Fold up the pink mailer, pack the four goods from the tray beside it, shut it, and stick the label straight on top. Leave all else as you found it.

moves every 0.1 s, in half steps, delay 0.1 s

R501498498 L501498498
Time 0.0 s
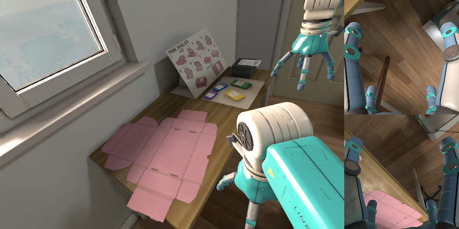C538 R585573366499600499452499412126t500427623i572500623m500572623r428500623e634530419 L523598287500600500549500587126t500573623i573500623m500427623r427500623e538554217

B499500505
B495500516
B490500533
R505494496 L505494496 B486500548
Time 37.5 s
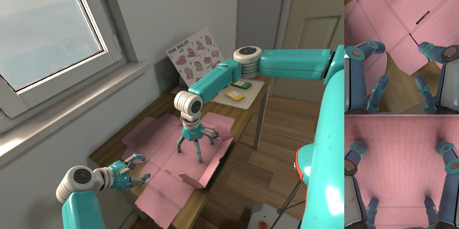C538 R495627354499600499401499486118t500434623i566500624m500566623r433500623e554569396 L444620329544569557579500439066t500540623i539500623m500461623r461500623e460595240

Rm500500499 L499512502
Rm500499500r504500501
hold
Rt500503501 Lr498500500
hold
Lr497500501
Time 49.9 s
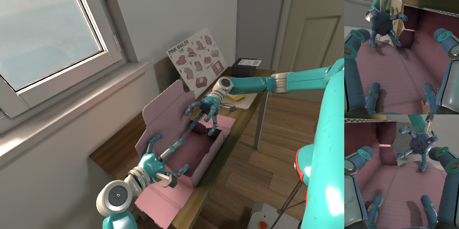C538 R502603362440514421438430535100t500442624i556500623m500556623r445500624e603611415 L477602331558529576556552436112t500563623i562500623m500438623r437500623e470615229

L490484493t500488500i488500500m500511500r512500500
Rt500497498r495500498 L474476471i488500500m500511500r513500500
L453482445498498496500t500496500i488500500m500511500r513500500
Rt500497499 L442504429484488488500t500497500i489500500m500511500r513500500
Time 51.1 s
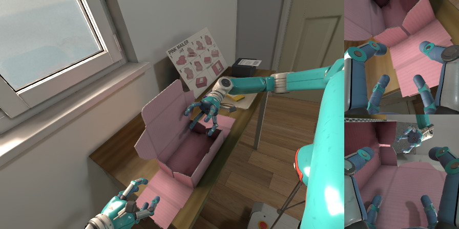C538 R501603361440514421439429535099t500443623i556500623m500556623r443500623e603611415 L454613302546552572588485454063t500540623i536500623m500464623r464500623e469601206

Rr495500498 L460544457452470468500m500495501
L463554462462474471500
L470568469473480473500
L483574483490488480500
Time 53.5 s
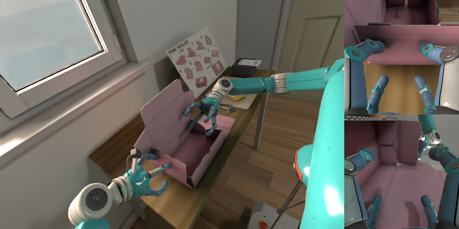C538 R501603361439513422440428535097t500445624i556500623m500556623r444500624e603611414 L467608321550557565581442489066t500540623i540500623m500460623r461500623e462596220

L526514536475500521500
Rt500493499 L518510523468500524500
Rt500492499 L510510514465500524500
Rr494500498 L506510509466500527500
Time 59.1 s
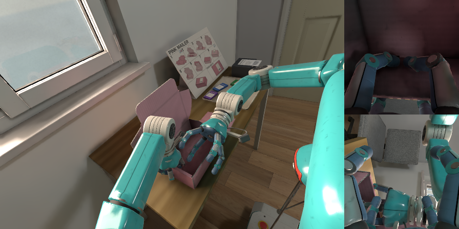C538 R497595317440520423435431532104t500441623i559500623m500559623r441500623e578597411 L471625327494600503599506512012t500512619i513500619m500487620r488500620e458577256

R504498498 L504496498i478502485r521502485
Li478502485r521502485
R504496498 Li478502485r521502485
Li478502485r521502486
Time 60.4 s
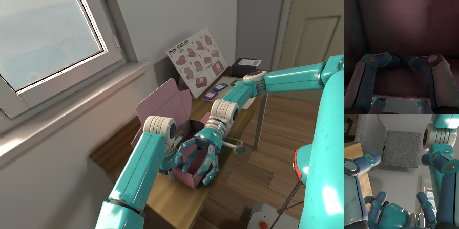C538 R491596308441521422435430530077t500454623i544500623m500544623r457500623e569599403 L472625327494600503599506512012t500512619i513500619m500487620r488500620e458577256

R495524489t500500499i492500499m500493499r508500499 Li478502485r521502486
R501524498t500509498i480500496m500480496r520500496 Li478502485r521502486
R503522500500498500500t500504499i495500499m500495499r505500499 Li478502485m500523484r521502486
R503520500t500513498i488500497m500488497r511500497 Li478502485r521502486
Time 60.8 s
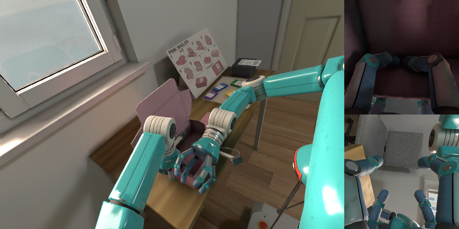C538 R489601305441521422435430531064t500458623i535500622m500536622r465500622e568602400 L472625327494600503599506512012t500512619i513500619m500487620r488500620e458577256

R500516500500500500500t500498501i509500502m500509502r489500502 Li478502485r521502486
R500522500i509500502r485500503 Li478502485r521502486
R501526498m500510502r480500503 Li478502485r521502486
R501530498r479500501 Li477502485r521503486
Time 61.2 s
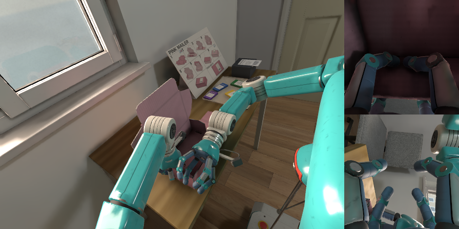C538 R489603305441520422436429530062t500461623i536500623m500537623r472500622e568603400 L472625327493600503599506512012t500512619i513500620m500488620r488500620e458577256

Rr478500501 Li477503484r521503486
Rr476500500 Li477503484r521503486
Rr474500500 Li477503484r521503486
Rr473500499 Li477503484r521503486
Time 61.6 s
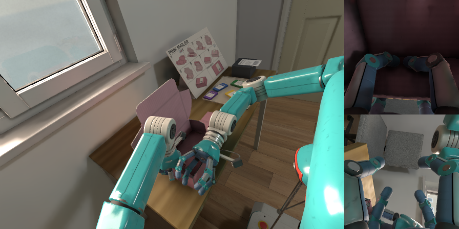C538 R489603305441521422437428529066t500460623i539500623m500539623r470500623e568603400 L472625327493600503599506512012t500513619i513500620m500488620r488500620e458577256

R500530503r473500498 Lt500492495i483503489m501517489r514503491
R500534503r472500497 Lt500495498i488503493m501512493r510503495
R499538504r471500497 Lt500498499i491503495m501508495r506503497
R501540506r470500496 Lt500499500i494503497m501506497r503503499
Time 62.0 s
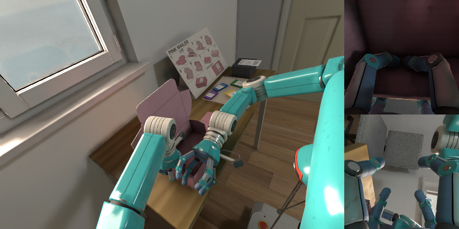C538 R489603304441520422437427528066t500460623i539500623m500539623r467500624e568603400 L472625327493600503599506512012t500513620i513500620m500487620r488500620e458577256

Rr470500496 Lt500500499i495503497m501503498r501503499
R499540504r469500496 Lt500499499i496503498m501502499r500503500
Rr467500496 Li497503498m501501499r499503500
Rr467500495 Li497503498m501501499r498503500
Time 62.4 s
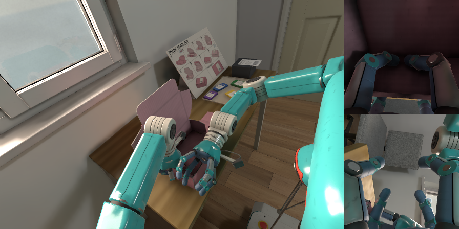C538 R489604304441520422438427528066t500460623i539500623m500539623r466500623e568603400 L472625327493600503599506513015t500515620i514500620m500486620r487500620e458577256

Rr466500495 Lt500499500i498503499r498503501
Rr465500494 Lt500498500i496503498m501503499r501503500
Rr465500494 Li497503499m501503499r502503500
R497530508r465500494 Lt500494497i490504495m501511495r510503495
R497512508r464500494 Lt500488493i482504489m501520488r519503489
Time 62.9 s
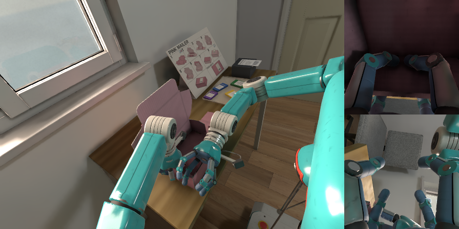C538 R489603304441520422438427528066t500460623i539500623m500539623r464500623e568603399 L472624327493600503599506512015t500514621i514500620m500485621r486500621e458577256

R497490510496502488500 Lt500487492i480504487m501522486r520503488
R499470512502502487500 Li481504488m501520487r518503489
R507464515517502480500r479500495 Li481504488m501520487r518503489
R516468519534500470500r493500498 Li481504488m501520487r518503489
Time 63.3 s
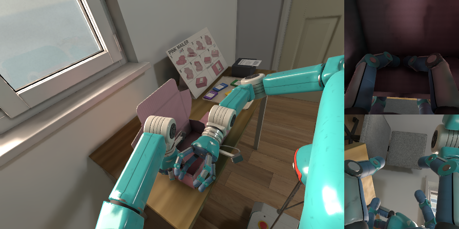C538 R489600305442528423432431526066t500460623i539500623m500539623r435500620e566600400 L472625327494600503599506512012t500513620i513500620m500487620r488500620e458577256

R526476536541504460500r520500504e478382521 Li480504488m501520487r518503489
R533486560541512453500r527500505 Li480504487m501520487r518503489
R542496586531524453500r525500504 Li481504487m501520487r518503489
R545506606515532459500 Li481504487r518503489
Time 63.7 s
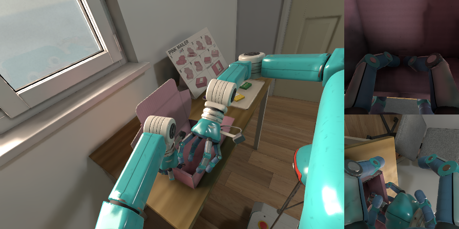C538 R496597319454568443413453515066t500460623i539500623m500539623r453500623e564573407 L472624327494600503599506512012t500513620i513500620m500487620r488500620e458577256

R546514618505538462500r507500500 Li481504487r518503489
R546516618501540464500 Li481504487r518503489
R547514617503540465500 Li481504487r518503489
R546514618504540463500e569474537 Li480504487r518503489
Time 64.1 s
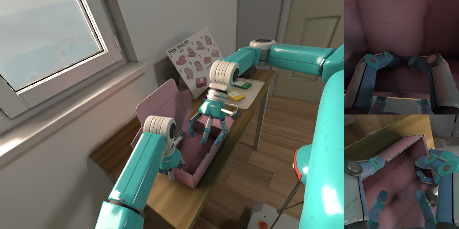C538 R505600342459580456411474537066t500460623i539500623m500539623r460500623e576570415 L472624327494600503599506512012t500513620i513500620m500487620r488500620e458577256

R546514618502540462500e567472530 Li480504487r518504489
R544514617502538462500 Li480504487r518504489
R544520617502542462500 Li480504487m501520486r518504489
R540524612503550465500 Li480504487m501520486r518504489
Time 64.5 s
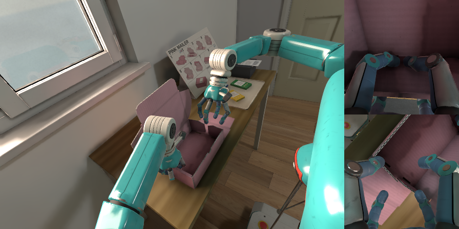C538 R515604369472591468422498563066t500460623i539500623m500539623r460500623e591565423 L472624327494600503599506512012t500513620i513500620m500487620r488500620e458577256

R539530601500558468500 Li480504487m501520486r518504489
R532534586497562473500 Li480504487m501520486r518504489
R527540573499562477500 Lt500488493i480504487m501520486r518504489
R522546562501560478500 Li480504487m501520486r518504489
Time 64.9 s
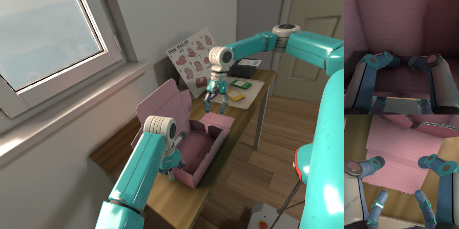C538 R523612391482596477458513590066t500460623i539500623m500539623r460500623e601564426 L472625327494600503599506512012t500513620i513500620m500487620r488500620e458577256

R513548541503542482500 Li480504488m501520487r518504490
R502550511507518490500 Li480504488m501520487r518504490
R498544496506504495500e482512497 Li480504487m501520486r518504489
R497530493 Li480504487m501520486r518504489
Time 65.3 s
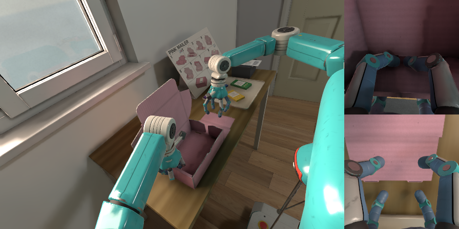C538 R525625398488598484484514598066t500460623i539500623m500539623r460500623e601568426 L472625327494600503599506512012t500512620i513500620m500487620r488500620e458577256

R498514496 Li480504487m501520486r518504489
R501504498500500500500 Li480504487m501520487r518504489
R501504498 Li480504487m501520487r518504489
R501504498500500500500 Li480504487m501520486r518504489
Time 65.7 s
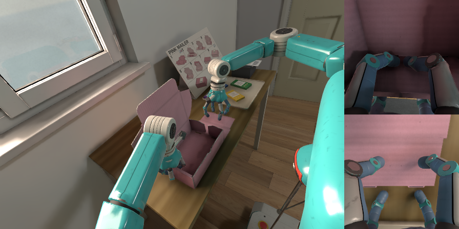C538 R524626398488598485484513598066t500460623i539500623m500539623r460500623e601568426 L472624327494600503599506512012t500512620i513500620m500487620r488500620e458577256

Rr501500501 Li480504487m501520486r518504489
Li480504487m501520486r518504489
R499504494m500501501 Li480504487m501520486r518504489
R494502488 Li480504487m501520486r518504489
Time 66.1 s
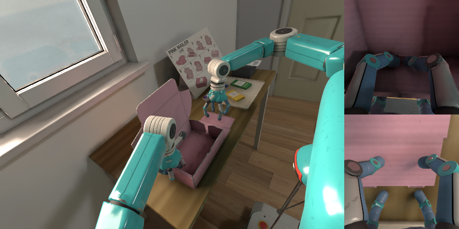C538 R524626398488598485485513598066t500460623i539500623m500539623r460500623e600568426 L472625327494600503599506512012t500512620i513500620m500487620r488500620e458577256

R492502484495500504500m500501500 Li480504487m501520486r518504489
R494500488489500509500m500501500r502500501 Li480504487m501520486r518504489
R499498494480500515500 Li480505487m501520486r518504489
R503496500472498522500m500498500r501500500 Li480505487m501520486r518504489
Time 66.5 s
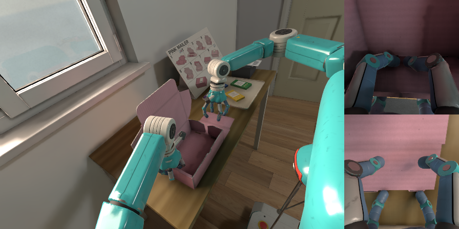C538 R523626396485597481485517597069t500460623i539500623m500542623r460500623e600569426 L472625327493600503599506513012t500512620i513500620m500487620r488500620e458577256

R504496501464498526500 Li480505487m501520486r518504489
R506496502463498528500 Li480505487m501520486r518504489
R506496502463498528500m500496501 Li480505487m501520486r518504489
R504496501463498528500 Li480505487m501520486r518504489
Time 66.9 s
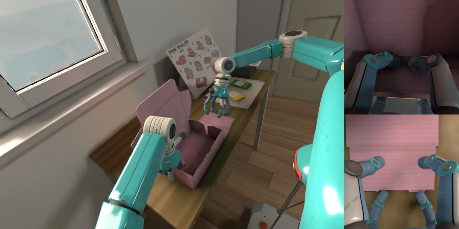C538 R524624397468585459480536591069t500460623i539500623m500543623r460500623e612573427 L471625327493600503599506513012t500512620i513500620m500487620r488500620e458577255

R503496502463498528500m500495501 Li480505487m501520486r518504489
R504494501464498526500m500495501 Li480505487m501520486r518504489
R503490500467498523500m500494501 Li480505487m501520486r518504489
R502484497471498521500r500500499 Li480505487m501520486r518504489
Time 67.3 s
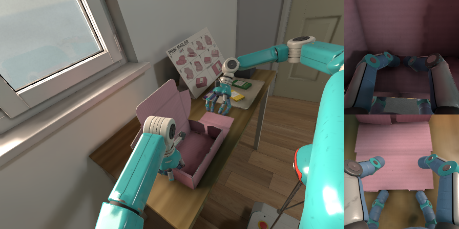C538 R525622399454566440471553580069t500460623i539500623m500543623r460500623e621580427 L471625327493600502599506513012t500512620i513500620m500487620r488500620e457577255

R499474494477498518500m500492500r500500499 Li480505487m501520486r518504489
R499464492480496518500r499500500 Li480505487m501520486r518504489
R493454485484496513500m500489499e500500500 Li481505487m501520486r518504489
R491446479e493486503 Li481505487m501520486r518504489
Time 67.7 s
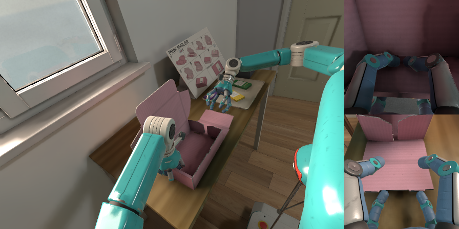C538 R525616399447550432465561571070t500460623i539500623m500544624r460500623e625585426 L471625327493600502599506513012t500512620i513500620m500487620r488500620e457577255

R484436471m500489499e485482504 Li481505487m501520486r518504489
R480430466e479480505 Li480505487m501520486r518504489
R473430459e472478505 Li480505487m501520486r518505489
R468432452m500497500e468476504 Li480505487m501520486r518505489
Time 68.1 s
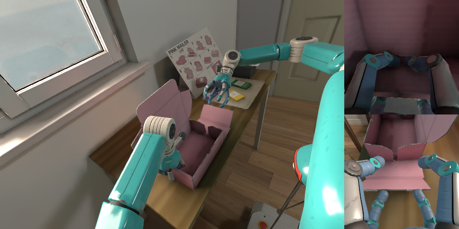C538 R521601393447548430464562570062t500460623i539500623m500535623r460500623e622579427 L471625327493600502599506512012t500512620i513500620m500487620r488500621e458577256

R463438444m500499501 L503496502500500500500i480505487m501520486r518505489
R459448441m500505501 Li480505487m501520486r518505489
R455460436499500502500m500506501 Li480505487m501520486r518505489
R452470434m500505500 L501498498i480505487m501520486r518505489
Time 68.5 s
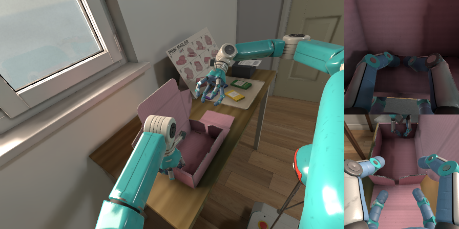C538 R513591382447547429463562569062t500460623i539500623m500536623r460500623e614576427 L472624327493600502599506512012t500512620i513500620m500487620r488500620e458577256

R452486434 Li480505487m501520486r518505489
R453500435 Li480505487m501520486r518505489
R460508442e449498488 Li480505487m501520486r518505489
R470510456 Li480505487m501520486r518505489
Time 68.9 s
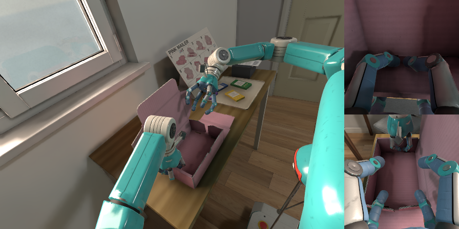C538 R501590366447547429463562569066t500460623i539500623m500539623r460500623e598575425 L472625327493600502599506512012t500512620i513500620m500487620r488500620e458577256

R483506476 Li480505487m501520486r518505489
R494502491 Li480505487m501520486r518505489
R501498498 Li480505487m501520486r518505489
Li480505487m501520486r518505489
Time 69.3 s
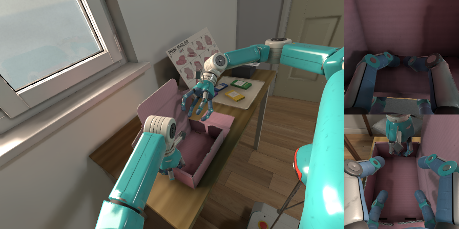C538 R499591363447547429463562569066t500460623i539500623m500539623r460500623e595575424 L472625327493600502599506512012t500512620i513500620m500487620r488500620e458577256

Li480505487m501520486r518505489
Li480505487m501520486r518505489
Li480505487m501520486r518505489
R500496500 Li480505487m501520486r518505489
Li480505487m501520486r518505489
R501496498 Li480505487m501520486r518505489
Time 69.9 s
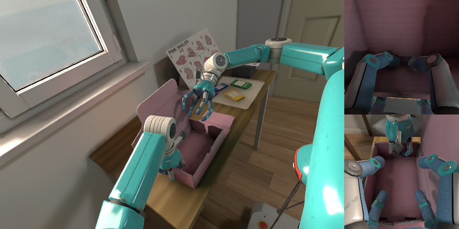C538 R499591363447547429463562569066t500460623i539500623m500539623r460500623e595575424 L472625327493600502599506512012t500512620i513500620m500487620r488500620e458577256

Li480505487m501520486r518505489
Li480505487m501520486r518505489
R503498502503500500500 Li480505487m501520486r518505489
R512506514508500496500 Li480505487m501520486r518505489
R522516528515500489500 Li480505487m501520486r518505489
R535526544524500480500 Li480505487m501520486r518505489
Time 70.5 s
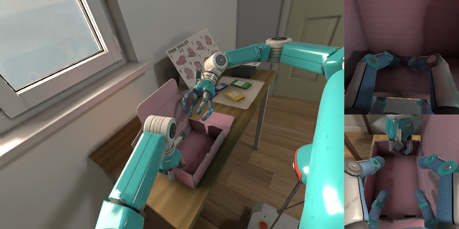C538 R500592364448549431464561571066t500460623i539500623m500539623r460500623e596574424 L472625327494600502599506512012t500512620i513500620m500487620r488500620e458577256

R544536559533500474500 Li480505487m501520486r518505489
R555546571540500472500 Li480505487m501520486r518505489
R561552580545500468500 Li480505487m501520486r518505489
R564554582547500465500e516462502 Li480505487m501520486r518505489
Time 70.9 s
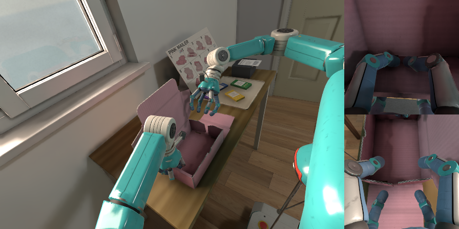C538 R509601377458573445474548584066t500460623i539500623m500539623r460500623e601567426 L472625327493600502599506512012t500512620i513500620m500487620r488500620e458577256

R561554580546500464500e510466500 Li480505487m501520486r518505489
R552556569542500469500 Li480505487m501520486r518505489
R539558552536498474500 Li480505487m501520486r517505489
R518554523522498483500 Li480505487m501520486r518505489
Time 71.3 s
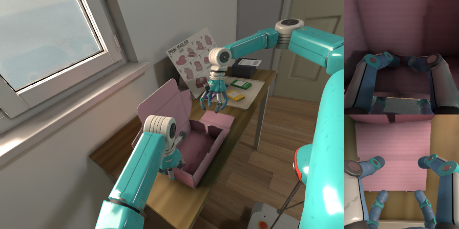C538 R522615395480594474483523596066t500460623i539500623m500539623r460500623e604560426 L472624327493600502599506512012t500512620i513500620m500487620r488500620e458577256

R502544501511500491500 Li480506487m501520486r517505489
R497532493 Li480506487m501520486r518505489
R499520494 Lt500488493i480506487m501520486r518505489
R500508497 Li480506487m501520486r517505489
